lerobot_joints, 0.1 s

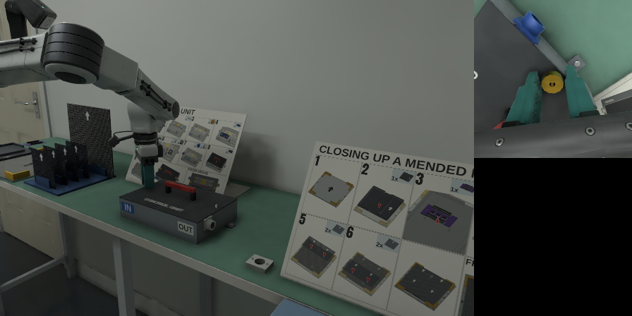R joints 57 100 -115 108 -88 64 -129, 734 -50 76, 0 0 -100, 3 100 0, 31. Torso joints 447. Base. Camera 523 -1056 452, 43 86 -29, 89 -45 1
{"j1.pos": 56.8, "j2.pos": 99.8, "j3.pos": -114.8, "j4.pos": 108.3, "j5.pos": -87.9, "j6.pos": 63.7, "j7.pos": -129.5, "grip.pos": 33, "t1.pos": 446.9, "forward.pos": 0.0, "left.pos": 0.0, "turn_left.pos": 0.0}

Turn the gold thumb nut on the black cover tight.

{"j1.pos": 56.8, "j2.pos": 99.8, "j3.pos": -114.7, "j4.pos": 108.2, "j5.pos": -87.8, "j6.pos": 63.7, "j7.pos": -131.9, "grip.pos": 0, "t1.pos": 446.9, "forward.pos": 0.0, "left.pos": 0.0, "turn_left.pos": 0.0}
